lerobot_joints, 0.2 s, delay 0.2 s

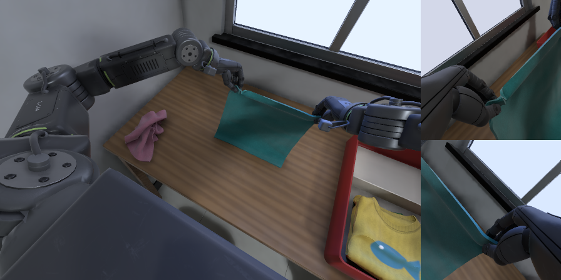R joints 113 34 -127 115 38 -40 95, 548 -51 222, 18 16 -97, 91 34 23, 0, tips 13 38 102, 19 48 105, 3 45 105, -11 42 102, -23 43 92. L joints 57 62 -57 106 80 -47 17, 549 196 224, 3 -34 -94, -89 42 -18, 0, tips 14 -37 102, 17 -50 106, 3 -48 105, -11 -42 102, -23 -44 92. Torso joints 718. Base. Head 30 56. Camera 116 37 616, 48 28 -83, 50 -87 0
{"right_j1.pos": 113.0, "right_j2.pos": 34.0, "right_j3.pos": -126.6, "right_j4.pos": 114.8, "right_j5.pos": 37.7, "right_j6.pos": -40.1, "right_j7.pos": 95.0, "right_grip.pos": 0, "right_thumb_x.pos": 12.5, "right_thumb_y.pos": 37.9, "right_thumb_z.pos": 102.5, "right_index_x.pos": 18.5, "right_index_y.pos": 48.1, "right_index_z.pos": 105.0, "right_middle_x.pos": 3.1, "right_middle_y.pos": 45.1, "right_middle_z.pos": 104.7, "right_ring_x.pos": -10.7, "right_ring_y.pos": 41.7, "right_ring_z.pos": 102.5, "right_little_x.pos": -23.2, "right_little_y.pos": 43.3, "right_little_z.pos": 92.0, "left_j1.pos": 57.4, "left_j2.pos": 61.7, "left_j3.pos": -57.4, "left_j4.pos": 106.5, "left_j5.pos": 80.3, "left_j6.pos": -47.4, "left_j7.pos": 17.2, "left_grip.pos": 0, "left_thumb_x.pos": 14.4, "left_thumb_y.pos": -36.6, "left_thumb_z.pos": 102.3, "left_index_x.pos": 16.6, "left_index_y.pos": -50.1, "left_index_z.pos": 106.0, "left_middle_x.pos": 3.2, "left_middle_y.pos": -48.4, "left_middle_z.pos": 105.4, "left_ring_x.pos": -10.6, "left_ring_y.pos": -42.4, "left_ring_z.pos": 102.1, "left_little_x.pos": -23.5, "left_little_y.pos": -44.3, "left_little_z.pos": 92.1, "t1.pos": 717.8, "forward.pos": 0.0, "left.pos": 0.0, "turn_left.pos": 0.0, "pan.pos": 30.1, "tilt.pos": 56.0}

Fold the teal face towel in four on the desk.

{"right_j1.pos": 100.4, "right_j2.pos": 28.6, "right_j3.pos": -125.6, "right_j4.pos": 96.0, "right_j5.pos": 29.2, "right_j6.pos": -31.4, "right_j7.pos": 95.3, "right_grip.pos": 0, "right_thumb_x.pos": 15.3, "right_thumb_y.pos": 54.9, "right_thumb_z.pos": 93.8, "right_index_x.pos": 17.0, "right_index_y.pos": 36.4, "right_index_z.pos": 100.8, "right_middle_x.pos": 3.6, "right_middle_y.pos": 39.4, "right_middle_z.pos": 101.7, "right_ring_x.pos": -10.7, "right_ring_y.pos": 42.4, "right_ring_z.pos": 102.5, "right_little_x.pos": -23.1, "right_little_y.pos": 43.3, "right_little_z.pos": 92.0, "left_j1.pos": 55.8, "left_j2.pos": 49.9, "left_j3.pos": -59.2, "left_j4.pos": 86.1, "left_j5.pos": 82.8, "left_j6.pos": -42.5, "left_j7.pos": 0.4, "left_grip.pos": 0, "left_thumb_x.pos": 15.7, "left_thumb_y.pos": -53.3, "left_thumb_z.pos": 94.2, "left_index_x.pos": 16.4, "left_index_y.pos": -34.0, "left_index_z.pos": 99.9, "left_middle_x.pos": 3.7, "left_middle_y.pos": -42.3, "left_middle_z.pos": 102.4, "left_ring_x.pos": -10.6, "left_ring_y.pos": -42.3, "left_ring_z.pos": 102.1, "left_little_x.pos": -23.5, "left_little_y.pos": -44.2, "left_little_z.pos": 92.1, "t1.pos": 717.6, "forward.pos": 0.0, "left.pos": 0.1, "turn_left.pos": 0.0, "pan.pos": 30.0, "tilt.pos": 56.0}
